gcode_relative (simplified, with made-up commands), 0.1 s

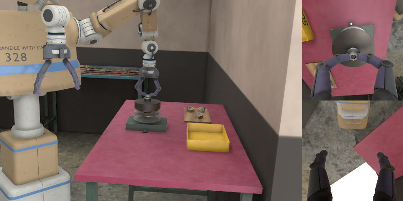R 284 7 280, 0 0 -100, 0 100 0, 126, tips 0 -74 146, 0 74 147. L 132 535 153, 0 0 -100, -76 -65 0, 14, tips 0 17 130, 0 -13 131. Base. Camera 1329 -482 513, -73 64 -23, 65 76 3

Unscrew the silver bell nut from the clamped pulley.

T2 G91 G1 X0.0 Y0.0 Z0.0 A0.0 B-0.1 C0.6 S12.5
T2 M100 (thumb) 0.0 3.0 1.0
T2 M100 (index) 0.0 -5.1 2.0
